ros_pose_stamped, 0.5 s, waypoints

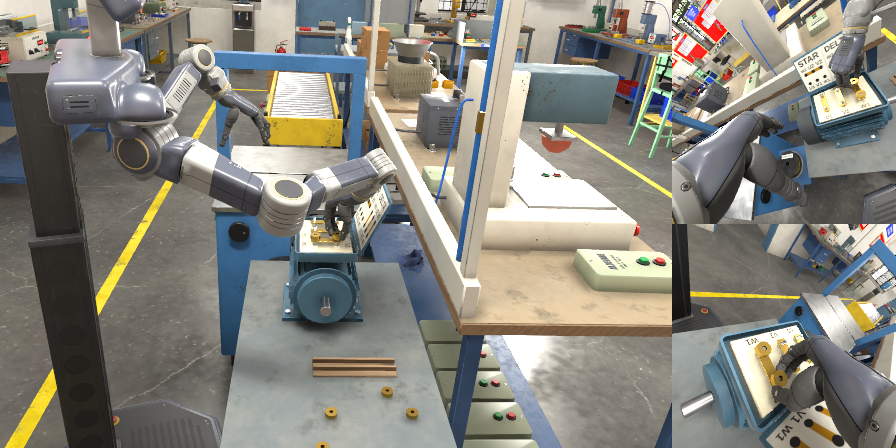R 534 -145 996, 0 -1 -100, -28 96 -1, 18, tips 15 28 124, 23 63 125, 6 59 124, -10 43 56, -22 42 51. L 351 88 1182, 0 0 -100, -100 0 0, 96, tips 15 12 123, 21 -106 124, 4 -106 125, -13 -107 122, -28 -104 102. Base. Camera 10 -1350 1631, 36 83 -42, 93 -37 5
right_pose: {position: {x: 0.5342, y: -0.1451, z: 0.9961}, orientation: {x: 0.142, y: -0.990, z: 0.007, w: 0.001}}
right_gripper: {position: 0.0176}
right_thumb: {thumb_x: 0.0151, thumb_y: 0.0284, thumb_z: 0.1240}
right_index: {index_x: 0.0232, index_y: 0.0629, index_z: 0.1248}
right_middle: {middle_x: 0.0058, middle_y: 0.0591, middle_z: 0.1244}
right_ring: {ring_x: -0.0102, ring_y: 0.0431, ring_z: 0.0558}
right_little: {little_x: -0.0218, little_y: 0.0417, little_z: 0.0512}
left_pose: {position: {x: 0.3514, y: 0.0879, z: 1.1819}, orientation: {x: 0.707, y: -0.707, z: -0.001, w: 0.001}}
left_gripper: {position: 0.0960}
left_thumb: {thumb_x: 0.0150, thumb_y: 0.0120, thumb_z: 0.1231}
left_index: {index_x: 0.0211, index_y: -0.1056, index_z: 0.1242}
left_middle: {middle_x: 0.0040, middle_y: -0.1062, middle_z: 0.1253}
left_ring: {ring_x: -0.0126, ring_y: -0.1069, ring_z: 0.1215}
left_little: {little_x: -0.0282, little_y: -0.1044, little_z: 0.1022}
base: {forward: 0.0000, left: 0.0000, turn_left: 0.000}

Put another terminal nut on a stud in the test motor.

right_pose: {position: {x: 0.5336, y: -0.1470, z: 0.9953}, orientation: {x: -0.348, y: -0.938, z: 0.005, w: 0.002}}
right_gripper: {position: 0.0026}
right_thumb: {thumb_x: 0.0166, thumb_y: 0.0412, thumb_z: 0.1205}
right_index: {index_x: 0.0223, index_y: 0.0570, index_z: 0.1231}
right_middle: {middle_x: 0.0056, middle_y: 0.0525, middle_z: 0.1215}
right_ring: {ring_x: -0.0104, ring_y: 0.0434, ring_z: 0.0553}
right_little: {little_x: -0.0213, little_y: 0.0415, little_z: 0.0515}
left_pose: {position: {x: 0.3512, y: 0.0878, z: 1.1819}, orientation: {x: 0.707, y: -0.707, z: -0.001, w: 0.000}}
base: {forward: 0.0000, left: -0.0001, turn_left: 0.000}
